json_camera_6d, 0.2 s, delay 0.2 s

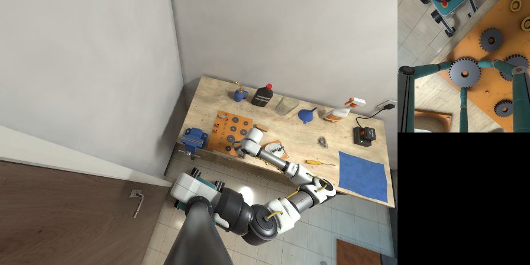R 299 128 1101, 0 36 93, 4 -93 36, 66, tips 0 -37 200, 36 20 199, -35 20 200. Base. Camera 1096, 0 -36 -93
{"arm": {"position": [0.299, 0.128, 1.101], "rotation": [-0.999, -0.039, 0.019, 0.043, -0.931, 0.362], "gripper": 0.066, "thumb": [0.000, -0.037, 0.200], "index": [0.036, 0.020, 0.199], "middle": [-0.035, 0.020, 0.200]}, "base": [0.000, 0.000, 0.000]}

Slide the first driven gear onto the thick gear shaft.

{"arm": {"position": [0.299, 0.126, 1.098], "rotation": [-0.999, -0.039, 0.019, 0.043, -0.931, 0.362], "gripper": 0.049, "thumb": [0.000, -0.023, 0.197], "index": [0.017, 0.011, 0.195], "middle": [-0.015, 0.010, 0.196]}, "base": [0.000, 0.000, 0.000]}
